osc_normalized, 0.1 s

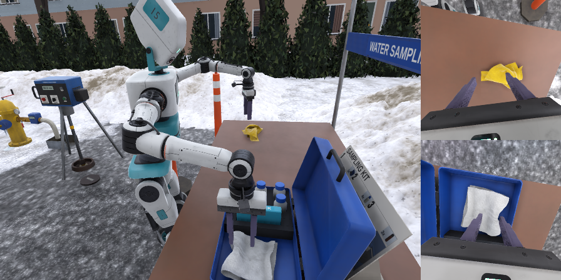R 330 -670 89, 0 -1 -100, -96 28 0, 50. L 549 234 158, 0 0 -100, -1 100 0, 86. Base. Camera 219 -1205 667, 6 91 -42, 100 -8 -5

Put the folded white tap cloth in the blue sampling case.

[0.005, -0.003, 0.034, 0.000, 0.000, 0.000, 0.21, 0.000, 0.000, 0.000, 0.000, 0.000, 0.000, -0.35, 0.000, 0.000, 0.000]
